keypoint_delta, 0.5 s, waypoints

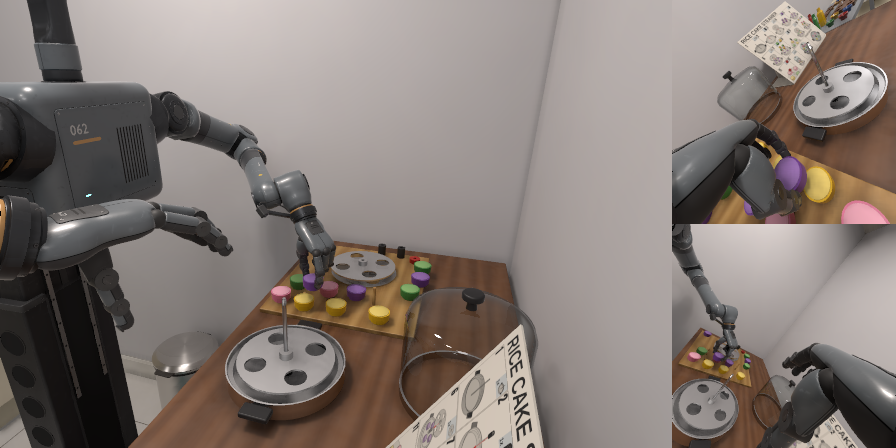R -183 212 391, 35 86 36, 60 -50 62, 96, tips 17 -13 122, 29 106 123, 6 107 125, -18 107 121. L -46 451 838, 1 100 0, -63 0 78, 27, tips 16 -16 124, 26 -74 125, 6 -45 64, -14 -42 57. Base. Camera 544, 0 35 94, 100 -1 0

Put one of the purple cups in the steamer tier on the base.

R500500499500501501500501501 L512502360508499487492499511t502489499i499511498m500500500r500501501 B500500500
